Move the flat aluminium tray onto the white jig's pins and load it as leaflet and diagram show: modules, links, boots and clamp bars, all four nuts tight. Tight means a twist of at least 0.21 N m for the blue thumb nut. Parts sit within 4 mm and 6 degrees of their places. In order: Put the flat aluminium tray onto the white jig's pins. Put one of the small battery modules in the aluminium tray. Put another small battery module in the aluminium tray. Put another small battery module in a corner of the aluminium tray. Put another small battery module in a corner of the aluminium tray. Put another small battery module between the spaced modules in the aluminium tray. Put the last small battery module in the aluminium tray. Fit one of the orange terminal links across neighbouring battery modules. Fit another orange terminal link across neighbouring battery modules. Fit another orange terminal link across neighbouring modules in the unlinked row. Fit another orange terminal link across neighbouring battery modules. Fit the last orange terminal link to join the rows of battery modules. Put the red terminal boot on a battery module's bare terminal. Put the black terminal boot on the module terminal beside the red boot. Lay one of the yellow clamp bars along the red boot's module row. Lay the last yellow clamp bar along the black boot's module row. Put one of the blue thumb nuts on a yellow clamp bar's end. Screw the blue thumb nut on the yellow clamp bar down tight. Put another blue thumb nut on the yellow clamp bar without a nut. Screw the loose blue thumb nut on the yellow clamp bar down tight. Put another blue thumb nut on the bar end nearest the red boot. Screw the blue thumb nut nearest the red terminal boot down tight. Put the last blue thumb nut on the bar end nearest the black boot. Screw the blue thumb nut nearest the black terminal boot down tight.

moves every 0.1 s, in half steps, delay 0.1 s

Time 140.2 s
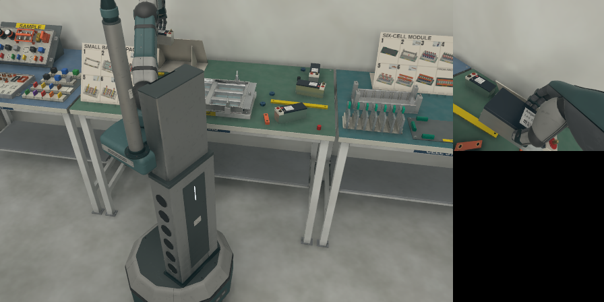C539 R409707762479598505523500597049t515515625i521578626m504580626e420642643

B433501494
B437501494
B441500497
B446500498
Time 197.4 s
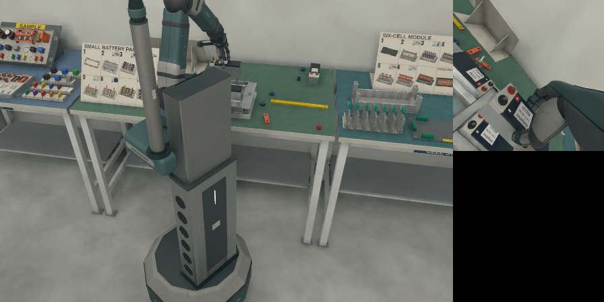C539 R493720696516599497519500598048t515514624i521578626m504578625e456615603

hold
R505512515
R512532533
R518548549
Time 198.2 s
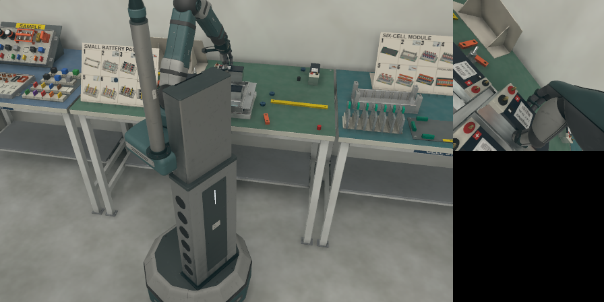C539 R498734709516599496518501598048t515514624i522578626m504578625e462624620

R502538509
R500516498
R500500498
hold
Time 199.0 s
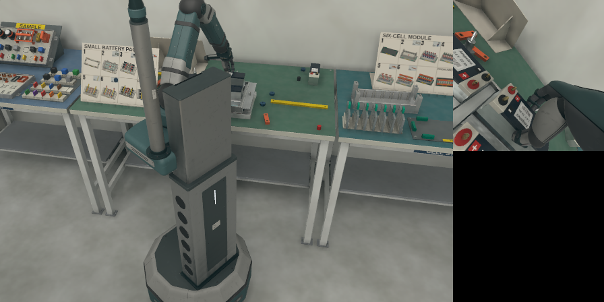C539 R499744712516599497518500598048t515514624i522578626m504578625e465629627

hold
hold
R500492498
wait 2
R499498496
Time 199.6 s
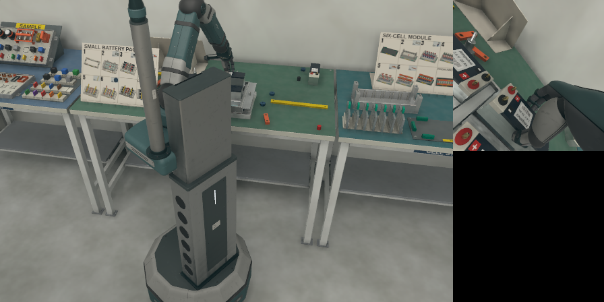C539 R499744712516599497518500598048t515514624i522578626m504578625e465629627

R499504496
R499508496500502500500
R498510498t501522496m500491497
R500510498
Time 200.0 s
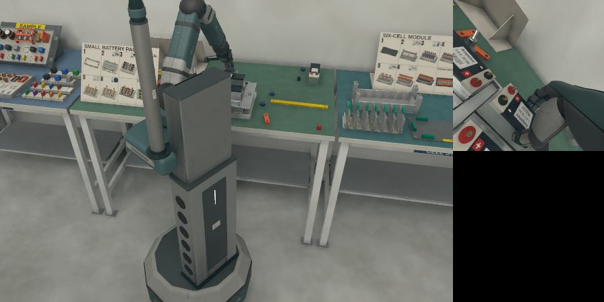C539 R499746712516599497518500598048t515514624i522578626m504578625e466629628

R502508498
R504504499t501522496
R505504497i499486497
R503506496t501523496
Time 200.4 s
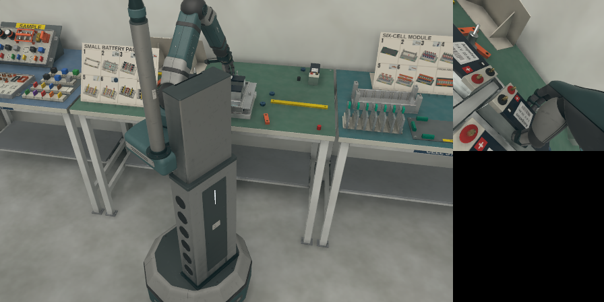C539 R500749712516599497519500598048t516514624i522577625m504578625e467631629

R503508496m500491498
R503508496
R503508496t499525495i499486498
R503506496i499485498
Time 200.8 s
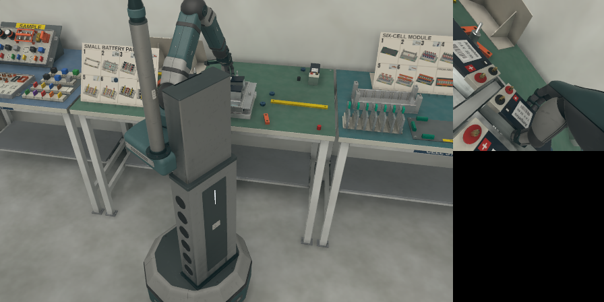C539 R499750712516599497518500598048t517514624i522577625m504578625e467632630

Rm500491498
hold
Rt499524495
hold
R501504496
R498502498t498523496i499486497
R498504498498500502500
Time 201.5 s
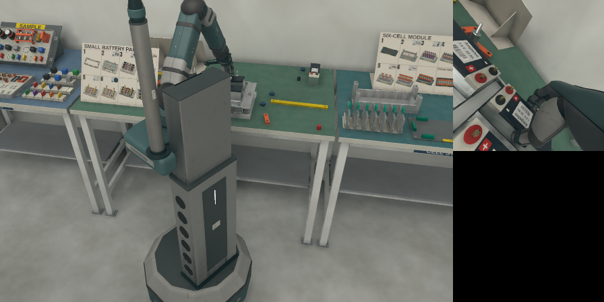C539 R499750712516599498518499598048t516514624i521577626m504578625e467632630

R495504497
R496504497
R496500497
R496498497500500500500
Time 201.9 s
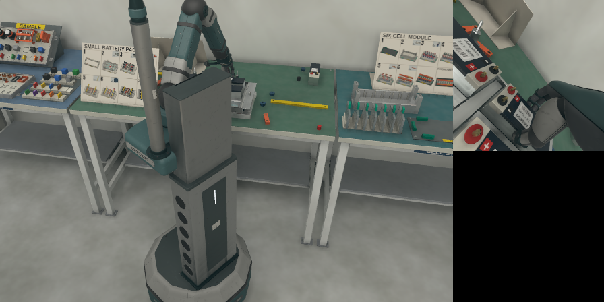C539 R499751712515599497519500598048t515514624i521577625m504578625e467632631

R501496496
R503496496
hold
hold
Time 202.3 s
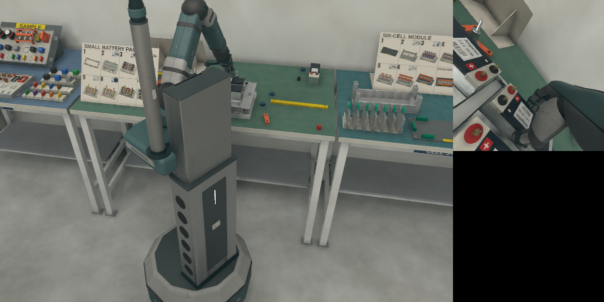C539 R499752712516599497519500598048t515514624i521578625m504578625e467632631

R500500498t500512499i500493499m500495499
R503500496500500500500t499500500i500499500m500499500
Rt500498500i500502500m500502500
Rt500496500i500504500m500504500
Rt500495500i500506500m500506500
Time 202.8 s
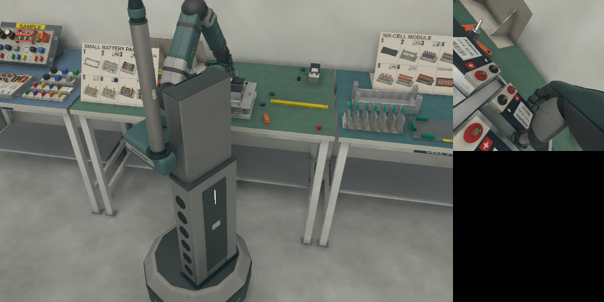C539 R500752712516599497519500598052t515512625i521580625m504580625e467632631

Ri500506500m500505500
Rt500498500i500503500m500502500
Rt500500499
R498486500t500501500i500499500
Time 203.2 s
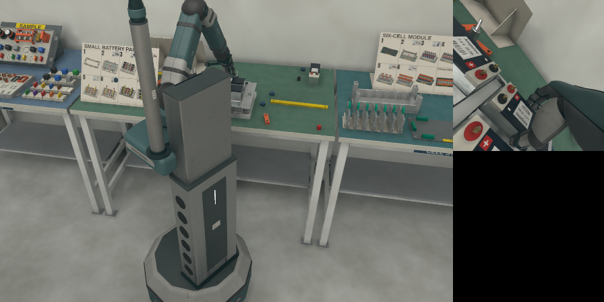C539 R500752711516599497519500598062t515508625i521585625m504585625e467632631

R498460500
R493440486t500495500i500505500m500505500
R485432464i500505500
R478436448
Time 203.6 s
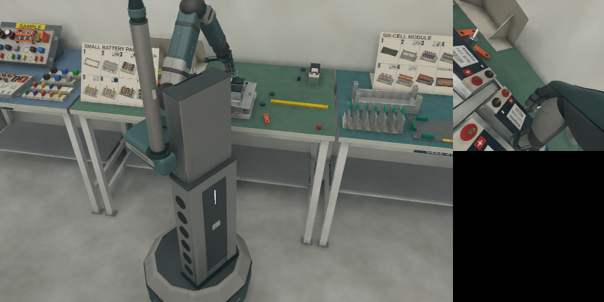C539 R499742709516599497519500598065t515507624i521587625m504587625e464626623

R476444440
R477456444
R483468456
R489480473
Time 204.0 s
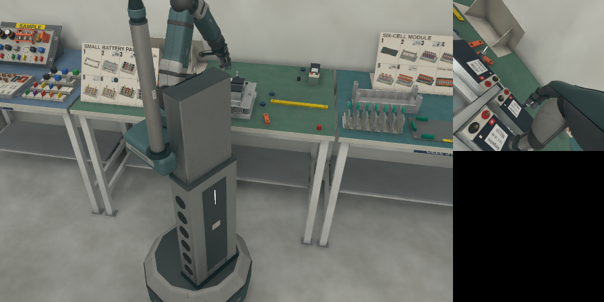C539 R494731697516599497519499598070t515504624i521589625m504589625e458618609

R496492489
hold
hold
hold
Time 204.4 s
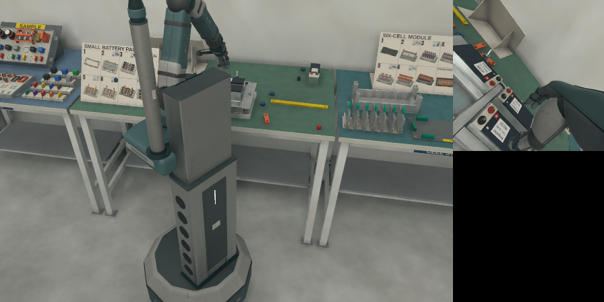C539 R493729695516599497519500598070t515504624i521589625m504589625e457617608

hold
hold
R502502502
hold
hold
